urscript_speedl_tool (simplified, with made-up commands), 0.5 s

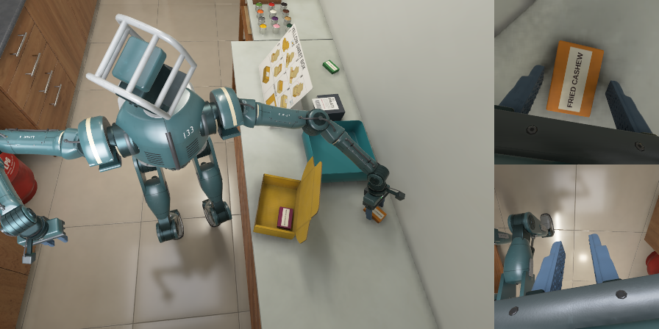R -564 999 258, 0 100 1, -93 0 -36, 30. L 594 1118 433, 28 91 -30, -74 0 -67, 74. Base. Camera 1142, 5 87 49, 100 -6 0

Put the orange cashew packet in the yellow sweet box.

right: speedl(in_tool([0.000, 0.000, 0.000, 0.00, 0.00, 0.00]), a=5)
right: rq_move(186)
left: speedl(in_tool([-0.002, -0.002, 0.004, 0.00, 0.00, 0.00]), a=5)
left: rq_move(82)
set_base([0.000, 0.000, 0.000])
